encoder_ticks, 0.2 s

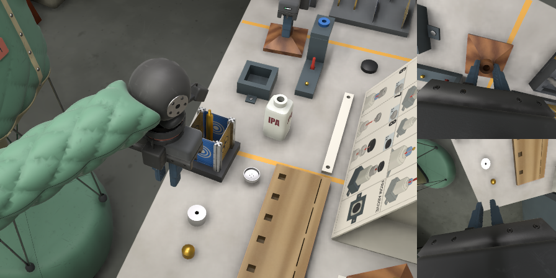R joints 127 57 -108 117 -68 93 -26, 643 -276 1042, 0 0 -100, 99 -11 0, 17. L joints 99 64 -98 111 -87 88 -130, 716 372 847, 0 0 -100, -5 100 0, 29. Torso joints 481. Camera 886 -810 1873, -19 59 -78, 95 31 0
3491,2698,815,3382,1279,3103,1752,17,3179,2773,931,3312,1064,3054,569,29,481

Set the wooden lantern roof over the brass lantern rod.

3491,2698,815,3382,1279,3103,1752,17,3178,2774,931,3313,1064,3053,568,0,481
